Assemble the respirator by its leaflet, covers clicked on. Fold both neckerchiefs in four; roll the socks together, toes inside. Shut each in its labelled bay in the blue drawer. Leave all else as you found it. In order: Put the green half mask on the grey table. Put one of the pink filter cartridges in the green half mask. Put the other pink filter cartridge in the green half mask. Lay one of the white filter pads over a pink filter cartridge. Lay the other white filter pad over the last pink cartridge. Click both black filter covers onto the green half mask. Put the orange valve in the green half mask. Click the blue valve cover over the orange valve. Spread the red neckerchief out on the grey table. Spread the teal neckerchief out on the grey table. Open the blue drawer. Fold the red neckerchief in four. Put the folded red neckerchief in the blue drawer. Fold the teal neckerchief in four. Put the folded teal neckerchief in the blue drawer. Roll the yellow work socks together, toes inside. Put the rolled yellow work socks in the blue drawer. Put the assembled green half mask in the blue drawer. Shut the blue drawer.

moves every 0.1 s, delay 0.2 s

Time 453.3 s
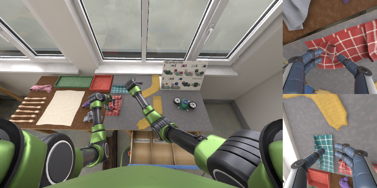C557 R482688391499597526502526403024t500479645i512520646m488520646e529642286 L432711353509599492542504590038t500528645i512473646m488473647e441654258 E500557

hold
hold
hold
hold
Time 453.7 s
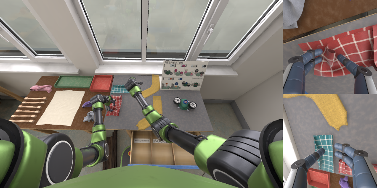C557 R482688391499597526502526403024t500479645i512520646m488520646e529642286 L432716354510599492541504591038t500528645i512473646m488473647e441654258 E500557

L501500499
L501501499
L501502499
L501502499
L501502499
L501502499
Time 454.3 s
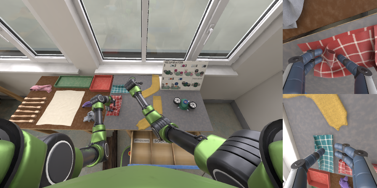C557 R482688391499597526502526403024t500479645i512520646m488520646e529642286 L432717353510599492541504591038t500528645i512473646m488473647e441654258 E500557

L501502499
hold
Lt500501501
hold
Lt500502501
hold
Lt500506501i500497501m500496500
Lt500517500i500487501m500488500
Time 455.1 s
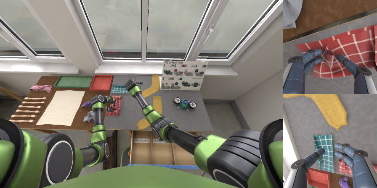C557 R482688390499597526502526403024t500479645i512520646m488520646e529642285 L432717352510599492540503591037t500527645i512473646m488473647e442654257 E500557

L500502498t500528499i500475500m500480500
Lt500531498i500472499m500482500
Lt500525497i500476497
L501501498t500516497i500484497
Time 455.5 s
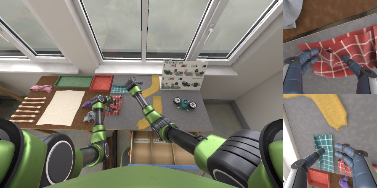C557 R482688390499597526502526403024t500479645i512520646m488520646e529642285 L432717352510599492541503591078t500550645i512454647m488456647e442654257 E500557

Lt500503500i500495499m500501500
L500500498t500485503i500511502m500507500
L500500497t500473502i500521502m500514499
L499501495t500493501i500506501m500497499
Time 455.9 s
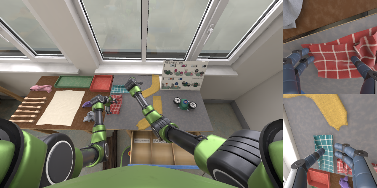C557 R482688391499597526502526403024t500479645i512520646m488520646e529642286 L432717353510599492541503591095t500560644i512443645m488454647e441654258 E500557

L499503494t500494500i500504500m500504499
L499502494t500489499i500509499m500511499
L499502495t500486500
L499502494t500490500i500507500m500508500
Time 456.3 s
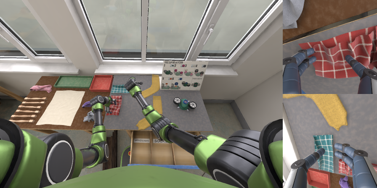C557 R482688390499597526502526403024t500479645i512520646m488520646e529642285 L432717351510599493540503591072t500547645i512455646m488462646e442655256 E500557

L498502494t500494500i500505500m500505500
L498502494i500504500m500504500
L498502494i500503500m500502500
L499502494m500501500
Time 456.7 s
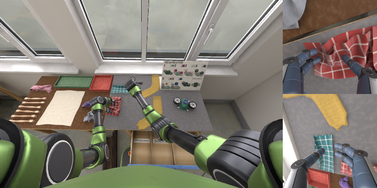C557 R482688390499597526502526403024t500479645i512520646m488520646e529642285 L431717350510599493540503591053t500538645i512464646m488472646e442655255 E500557

L499502494
L499502494t500498501
L499502494
L499502494i500499501m500500501
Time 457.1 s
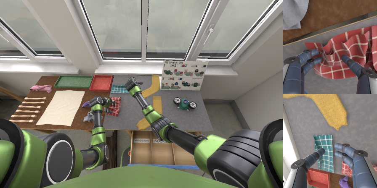C557 R482688390499597526502526403024t500479645i512520646m488520646e529642285 L431717349510599493540503591053t500538645i512465646m488472646e442655254 E500557

L499502494t500498500
hold
hold
Li500499500
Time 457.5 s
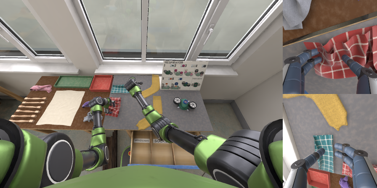C557 R482688390499597526502526403024t500479645i512520646m488520646e529642285 L430717348510599493540503591054t500539645i512465647m488472647e443655253 E500557

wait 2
L501498497500500501500t500493499i500503499m500504499
L501493496501500503500t500485498i500509499m500509498
L501485497502499504500t500478495i500515497m500515496
L501478497503499505500t500479495i500517497m500516496
L500475497504498506500t500505502i500498501m500490502
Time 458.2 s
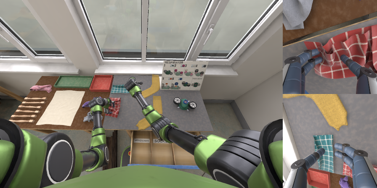C557 R482688390499597526502526403024t500479645i512520646m488520646e529642285 L430716347508599493540503591039t500530644i512470646m488478645e443655251 E500557

L500478497503498505500
hold
hold
hold
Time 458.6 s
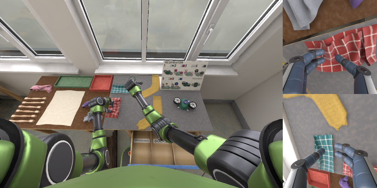C557 R482688390499597526502526403024t500479645i512520646m488520646e529642285 L430709346502600497538502592037t500528645i512473646m488474646e444655248 E500557

hold
R493501492499501501500t500494500i500506500m500507500 L497496497501499500500t500496500i500504500m500505500
R485504485498502502500t500490500i500510500m500510500 L492492495501498501500
R474507476496503504500 L487488492501497501500t500496500i500504500m500505500
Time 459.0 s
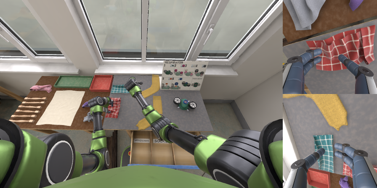C557 R481688391499597526502526403026t500478645i512521646m488521646e529642286 L430708348502600497538502592041t500530645i512472646m488471647e444655249 E500557

R468509470495503505500i500505500 L483486491501496501500t500496500i500504500m500505500
R463510466494504505500 L480486489501495501500t500496500i500504500
R460511463494504505500 L477487488501495501500t500496499m500504499
R458511462494504506500 L476488488501495501500t500498501m500501500
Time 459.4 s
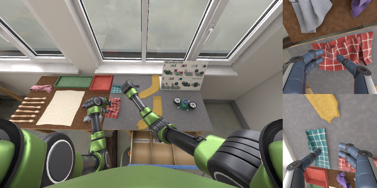C557 R471691380495598521497520402043t500469645i512529646m488529646e526642283 L424704343501600499534501594030t500524645i512477646m488478647e445655246 E500557

R458511462494504506500 L475490487501496501500t500494498i500504499m500505498
R459511462493504506500 L474491487500496501500t500500501i500501500m500500501
R459511462493504506500 L474492487500497501500m500499500
R459511462493504506500 L474492488500497501500i500499501m500498501
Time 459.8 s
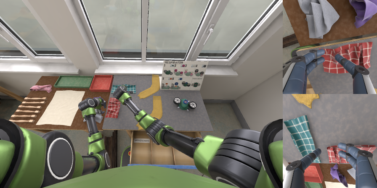C557 R457695368489598514492513401044t500469645i512529646m488530646e521641280 L416700340500600500529500596023t500520644i512480646m488481646e446655244 E500557

R458511463494504506500 L474493488500497500500t500501500
R459514463494504506500 L474493487500496500500
R460517465494504505500 L474493487500496500500
R465522472496503504500 L476493488500496501500
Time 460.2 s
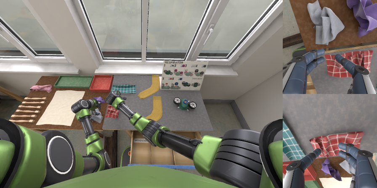C557 R442700355483598507486505401044t500469645i512529646m488530646e515639278 L407698336500600500525500597026t500522645i512479647m488479647e445655245 E500557

R471526479497502503500 L478494489
R479526487 L483495492500498501500
R485522492 L487496494500498500500
R492513496 L493497496
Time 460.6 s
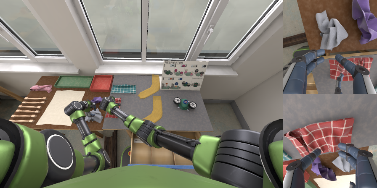C557 R430709347480598504483500401044t500469645i512529646m488530646e508635279 L398696332500600500521500598026t500522645i512479647m488479647e445655246 E500557

R497506498 L497498497
hold
hold
hold
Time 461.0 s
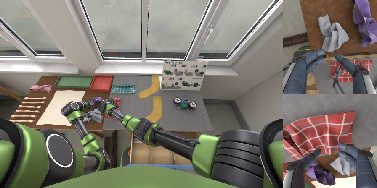C557 R429712346480598504483500401044t500469645i512529646m488530646e506633280 L397696331500600500520500598026t500522645i512479647m488479647e445655246 E500557

R500502499
R499506499
R498508499
R498508498
R499506498
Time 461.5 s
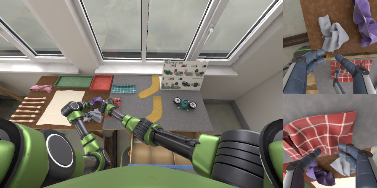C557 R428713347480598503483500401044t500469645i512529646m488530646e504631280 L397696331500600500520500598026t500522645i512479647m488479647e445655246 E500557

hold
hold
hold
hold
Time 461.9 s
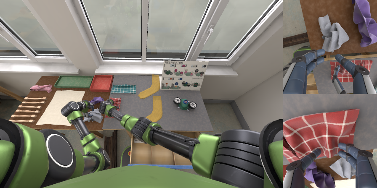C557 R428715346480598504483500401044t500469645i512529646m488530646e503630281 L397696331500600500520500598026t500522645i512479647m488479647e445655246 E500557

Rt500504500i500496500m500496500
Rt500505500m500495500
Ri500495500
Rt500505500i500496500m500495500
Rt500505500i500496500m500496500
Rt500505500i500496500m500496500
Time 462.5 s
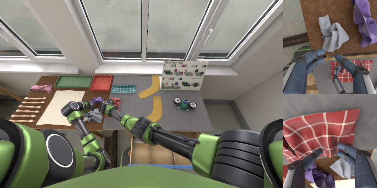C557 R428715346480598503483500401035t500473645i512525646m488525646e503630281 L397696331500600500520500598026t500522645i512479647m488479647e445655246 E500557

Rt500505500i500496500m500496500
Rt500505500i500496500m500496500
Rt500505500i500496500m500496500
Rt500505500i500496500m500496500
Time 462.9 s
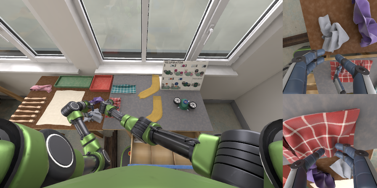C557 R428715346480598503483500401024t500480645i512521646m488520646e503630281 L397696331500600500520500598026t500522645i512479647m488479647e445655246 E500557

Rt500505500i500496500m500496500
Rt500505500i500496500m500496500
Rt500505500i500496500m500496500
Rt500505500i500496500m500496500
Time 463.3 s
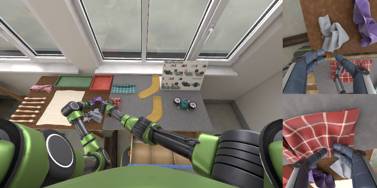C557 R428715346480598503483500401013t500486645i512516646m488516646e503630281 L397696331500600500520500598026t500522645i512479647m488479647e445655246 E500557

Rt500505500i500496500m500496500
Rt500505500i500496500m500495500
Rt500505500i500495500m500495500
Rt500505500i500495500m500495500
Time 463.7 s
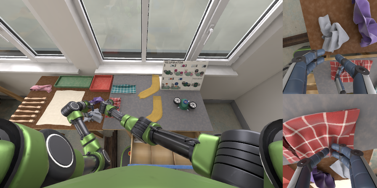C557 R428715346480598503483500401003t500492645i512512646m488511646e503630281 L397696331500600500520500598026t500522645i512479647m488479647e445655246 E500557

Rt500505500i500495500m500495500
Ri500495500m500495500
Rt500502499i500494499m500494499
Ri500493499m500493499
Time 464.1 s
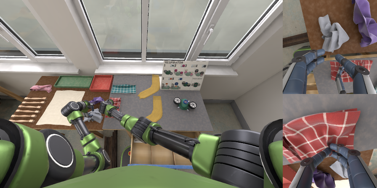C557 R428715346480598503483500401000t500495647i512508648m488507648e503630281 L397696331500600500520500598026t500522645i512479647m488479647e445655246 E500557

Rt500505498i500497498m500496498
Rt500513494i500492496m500492496
Rt500521490i500486493m500486493
Rt500525485i500481490m500481490
Rt500524486i500482491
hold
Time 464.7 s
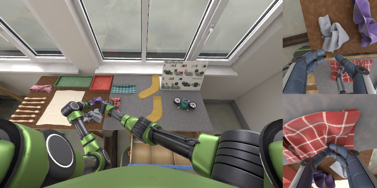C557 R428715346480598503483500401000t500496646i512506647m488506647e503630281 L397696331500600500520500598026t500522645i512479647m488479647e445655246 E500557

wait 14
R503493500501500502500
R506487499501499503500
R509480499501499505500
R512476498501499506500
R514473498501498507500
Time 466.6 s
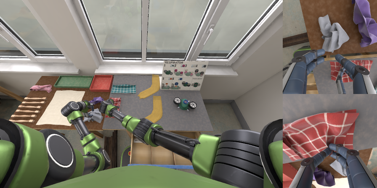C557 R429712346477597504484500401000t500496646i512506647m488506647e508635278 L397696331500600500520500598026t500522645i512479647m488479647e445655246 E500557

R517472498501498507500
R520473498501498508500
R522474498501498508500
R525477497501498508500
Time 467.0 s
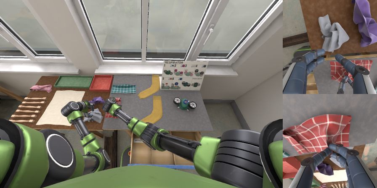C557 R434703346469595505486500401000t500496646i512506647m488506647e517642274 L397696331500600500520500598026t500522645i512479647m488479647e445655246 E500557

R527479498501498507500
R530483497501498507500
R531487498501498508500
R533492497501498508500
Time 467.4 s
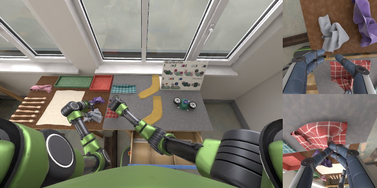C557 R444695345459591505488500401000t500496646i512506647m488506647e528648269 L397696331500600500520500598026t500522645i512479647m488479647e444655246 E500557

R533496498501498508500
R531499498500498507500
R528501498500499506500
R523502498500499505500
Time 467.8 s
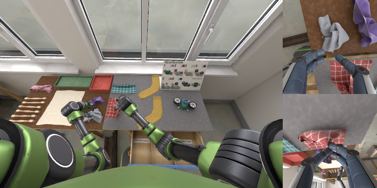C557 R453694345452588505490500400000t500496646i512506647m488506647e538652263 L396696331500600500520500598026t500522645i512479647m488479647e444655246 E500557

R518501498501499504500
R511500498
hold
hold
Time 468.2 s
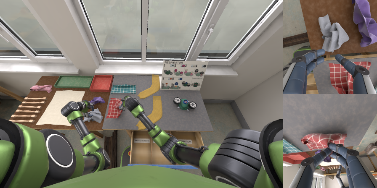C557 R459694345448585505491500400000t500496646i512506647m488506647e543653259 L396696331500600500520500598026t500522645i512479647m488479647e444655246 E500557

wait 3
L503500499
L509502499
L518506500499500500500
L529510500499499501500
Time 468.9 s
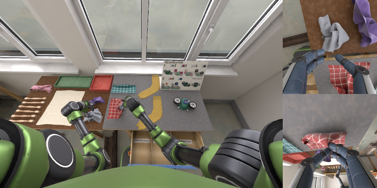C557 R459694345448585505491501400000t500496646i512506647m488506647e543653259 L397696331500600500520500598026t500522645i512479647m488479647e445655246 E500557

L537513501
L543515501
L545517501500499500500
L546520500499498500500
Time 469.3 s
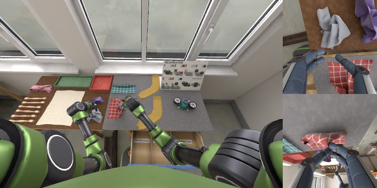C557 R459694344448585505491501400000t500496646i512506647m488506647e543653259 L406700332499600499519501598026t500522645i512479647m488479647e448655241 E500557

L543522500
L537525500
L528527500
L519526499
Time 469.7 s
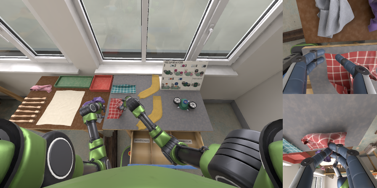C557 R459694345448585505491501400000t500496646i512506647m488506647e543653259 L421707332499600498518502598026t500522645i512479647m488479647e449655235 E500557

L511521499
L505513499
hold
hold
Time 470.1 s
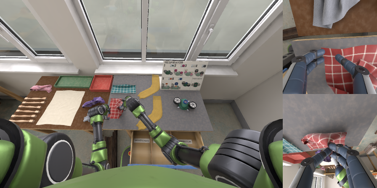C557 R459694345448585505491501400000t500496646i512506647m488506647e543653259 L427715332499600498517502598026t500522645i512479647m488479647e448654233 E500557

hold
hold
L501500499
L501502499
L501503499
